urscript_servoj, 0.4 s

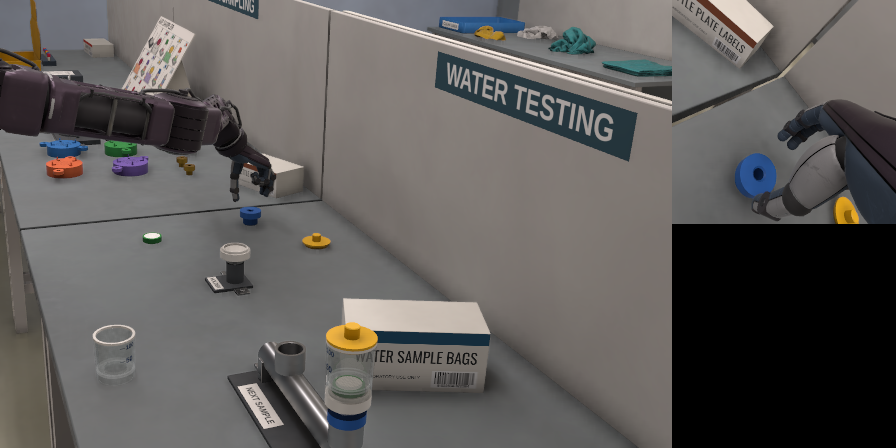R joints 76 6 -90 57 45 -61 64, 649 32 67, 0 0 -100, 100 0 0, 55, tips 13 7 105, 20 75 106, 5 74 105, -9 34 55, -18 33 50. Torso joints 735. Base. Camera -270 -1314 607, 61 71 -35, 77 -64 5
servoj([1.3212, 0.1037, -1.5643, 1.0027, 0.7907, -1.0690, 1.1097])
rq_move(81)
set_thumb([0.013, 0.007, 0.105])
set_index([0.020, 0.075, 0.106])
set_middle([0.005, 0.074, 0.105])
set_ring([-0.009, 0.034, 0.055])
set_little([-0.018, 0.033, 0.050])
set_torso([0.735])
set_base([0.000, 0.000, 0.0000])

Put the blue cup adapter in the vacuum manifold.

servoj([1.3129, 0.0986, -1.5650, 0.9888, 0.7863, -1.0576, 1.1061])
rq_move(82)
set_thumb([0.013, 0.005, 0.105])
set_index([0.020, 0.073, 0.106])
set_middle([0.005, 0.071, 0.105])
set_ring([-0.009, 0.033, 0.056])
